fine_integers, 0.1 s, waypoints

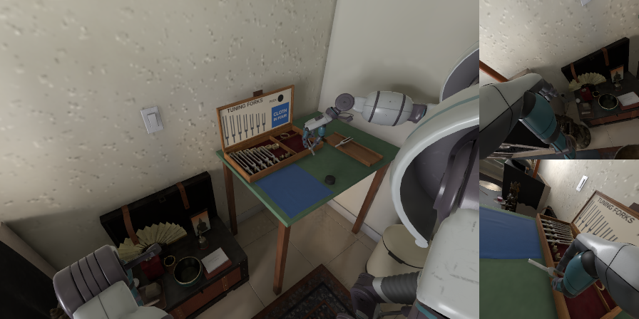R 561 -411 79, 3 10 -99, 76 65 9, 6, tips 22 40 152, 24 76 154, 9 55 79. L 562 543 160, 0 0 -100, -100 0 0, 119, tips 21 13 152, 30 -130 154, 6 -130 154. Base. Camera 146 517 748, 56 -56 -61, -73 -68 -5
56134,-41150,7941,-13021,-28398,-1708,568,2158,3952,15244,2363,7612,15442,881,5508,7861,56211,54302,15989,22209,-22205,-64,11900,2138,1348,15195,2989,-12958,15360,574,-13009,15448,0,0,0

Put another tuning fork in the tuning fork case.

58193,-39450,8041,-11642,-29020,-1940,0,2340,5392,14816,2656,6134,14995,881,5510,7850,56221,54320,16067,22211,-22212,-1,11900,2138,1349,15195,2989,-12958,15360,574,-13009,15448,-25,3,-1
